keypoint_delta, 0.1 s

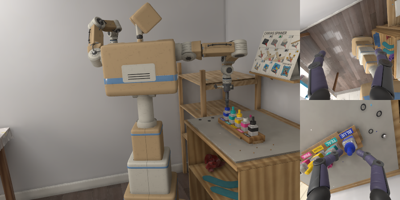R 485 526 1806, 0 100 0, 31 0 95, 34, tips 0 -26 146, 0 25 147. L -283 228 2147, 0 100 0, 99 0 -14, 126, tips 0 75 146, 0 -74 147. Base. Camera 679, -2 24 97, 100 8 0

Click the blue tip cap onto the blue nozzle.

R500510500499499493503499507t500496500i500505500 L500500500 B500500500
